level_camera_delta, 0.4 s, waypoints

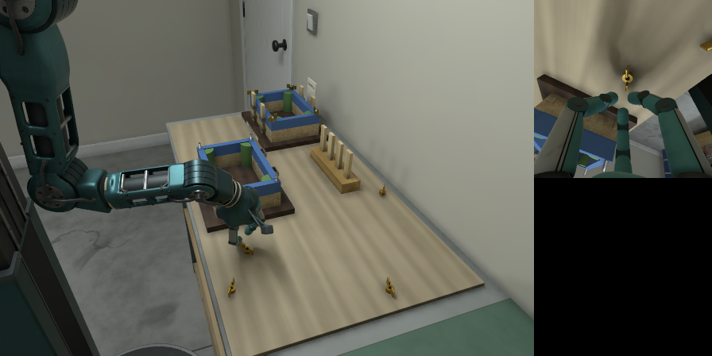R -74 644 716, -2 95 31, -97 6 -25, 18, tips 0 -18 153, 15 9 153, -15 9 152. Base. Camera 709, -1 56 83, 100 2 0

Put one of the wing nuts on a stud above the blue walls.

R499534501500500500499t500500500i500500500m500500501 B500500500
